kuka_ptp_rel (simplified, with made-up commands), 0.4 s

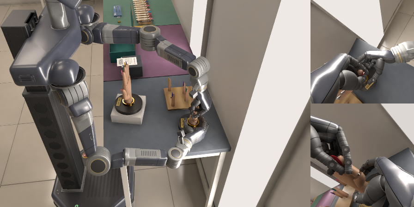R joints 50 31 -61 64 120 -52 -11, 567 -96 80, -3 100 -6, 100 3 0, 55, tips 15 11 124, 24 82 126, 6 82 125, -10 41 66, -21 39 59. L joints -20 91 -87 29 83 -86 30, 550 -122 152, -46 18 -87, -83 27 49, 0, tips 17 -49 122, 27 -59 127, 4 -31 115, -10 -43 56, -22 -42 51. Torso joints 552. Base. Camera 370 -1003 1046, 2 73 -69, 100 -2 0

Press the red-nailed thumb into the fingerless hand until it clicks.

L: PTP_REL {A1 0.11, A2 -0.37, A3 -0.02, A4 0.22, A5 -0.17, A6 0.31, A7 0.13}
L: SET_thumb({thumb_x 0.2, thumb_y 3.2, thumb_z 1.3})
L: SET_index({index_x 3.9, index_y -12.5, index_z 4.1})
L: SET_middle({middle_x -0.7, middle_y 8.9, middle_z -5.7})
